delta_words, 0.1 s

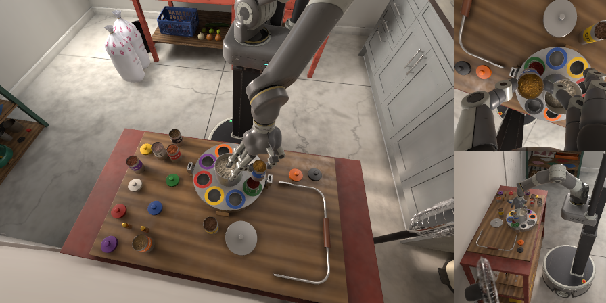R 100 634 310, 4 98 -21, -99 0 -17, 42, tips 0 -34 175, 30 104 173, 0 31 177, -30 101 174. Base. Camera 834, -1 87 50, 100 2 0

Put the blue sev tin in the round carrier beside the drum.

R left 40 up 1 near 33 cw 1 close 15t500527490i500496502m500459483r500499500 B500500500
